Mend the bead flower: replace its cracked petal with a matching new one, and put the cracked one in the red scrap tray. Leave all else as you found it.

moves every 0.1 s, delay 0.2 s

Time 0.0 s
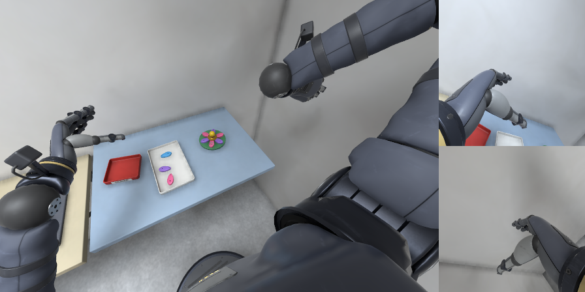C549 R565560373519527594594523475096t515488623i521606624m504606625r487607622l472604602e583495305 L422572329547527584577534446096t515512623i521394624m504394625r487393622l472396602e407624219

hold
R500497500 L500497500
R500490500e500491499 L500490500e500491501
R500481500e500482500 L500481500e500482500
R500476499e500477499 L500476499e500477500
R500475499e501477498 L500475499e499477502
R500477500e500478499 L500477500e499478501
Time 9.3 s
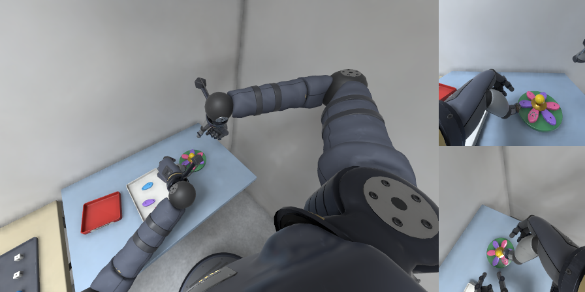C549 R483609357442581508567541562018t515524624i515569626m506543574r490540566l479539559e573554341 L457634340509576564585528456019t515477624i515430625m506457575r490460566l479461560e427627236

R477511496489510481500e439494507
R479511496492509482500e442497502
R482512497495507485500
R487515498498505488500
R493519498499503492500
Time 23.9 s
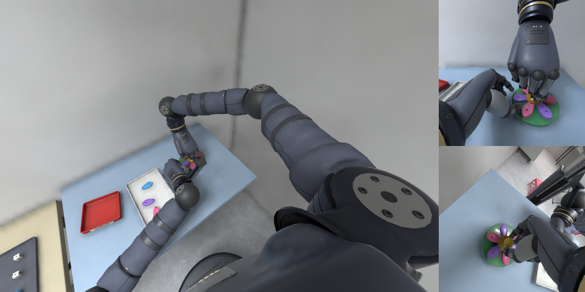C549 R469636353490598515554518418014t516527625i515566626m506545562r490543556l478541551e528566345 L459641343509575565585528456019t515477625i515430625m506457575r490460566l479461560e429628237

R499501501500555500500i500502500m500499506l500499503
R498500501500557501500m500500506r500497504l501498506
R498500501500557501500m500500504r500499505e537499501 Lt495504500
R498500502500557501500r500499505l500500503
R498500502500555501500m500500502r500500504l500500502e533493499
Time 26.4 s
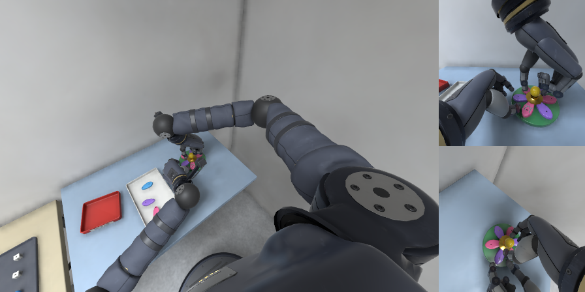C549 R469636354484598492587518547019t516523625i515570626m506544574r490540566l478539559e533574343 L459641343509575565585528456019t515477624i515430625m506457575r490460566l479461560e429628236

R500501500500507500500
hold
R500500501
hold
hold
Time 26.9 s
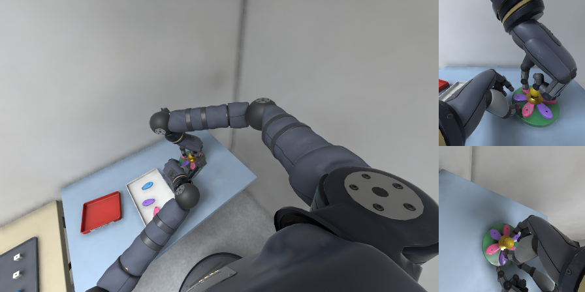C549 R469637354484599495593517532019t516523625i515570626m506544574r490540566l478539559e531575343 L459641343509575565585528456019t515477624i515430625m506457575r490460566l479461560e429628236

R499501501
hold
R499501501
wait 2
Rt500503500i500497500 Lt495503500
Rt500506500i500494500
Rt499506500i500494500
R500500501500498500500t500505500i500499500
R499500501500490500500t500505500
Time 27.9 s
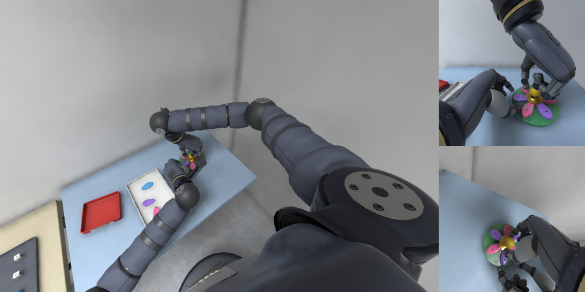C549 R468637354484599495593517532013t516527625i515567626m506544574r490540566l478539559e530575343 L459641343509575565585528456019t515477624i515430625m506457575r490460566l479461560e429628236

R499500501500478500500t500505498i501492498m500500499r500500499e507492503
R499500502500463500500t500509497i501485496m500500497r500500497l500500498
R499500502500450500500t500513496i502482495l501500497e522484506
R499500502500444500500m500500497r500500497
R498500501500443500500t500510497i502489497m500500497r500500497l501501498
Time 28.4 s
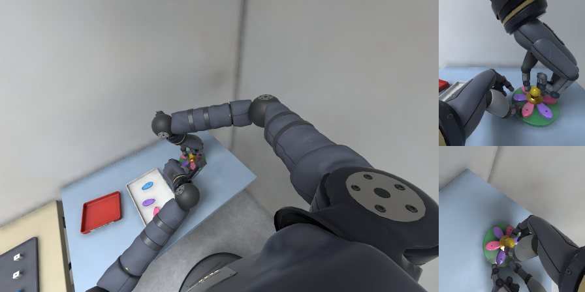C549 R468637354486599490578517560010t516530624i515566626m506544573r490540565l478539559e534572344 L460641343509575565585528456019t515477624i515430625m506457575r490460566l479461560e429628236

R498500500500443500500t500511497i502488497m500500497r500500497l500500498e531488502
R499500500500443500500t501514496i502487496m500500497r500500497l500500498
R499500500499443500500t501515496i502485496m500500497r500500497l500500498
R499500500499444500500m500500497l500501498e527489498
R499500500500447500500m500500497r500501498l500501498
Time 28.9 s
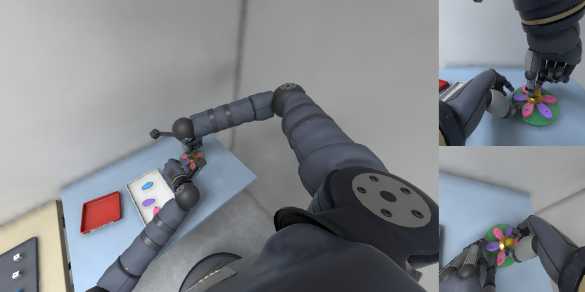C549 R468636354504599483476517596010t516529624i515564626m507544568r490540560l479540554e552564345 L459641343509575565585528456019t516477624i515430625m506457575r490460566l479461560e429628236

R499500500500450500500m500500497l500501498e513487499
R499500500500454500500
R500500500499458500500t499514496m500501498r499501499l500501499 Lt495503501
R500500501499459500500
R500500501499459500500
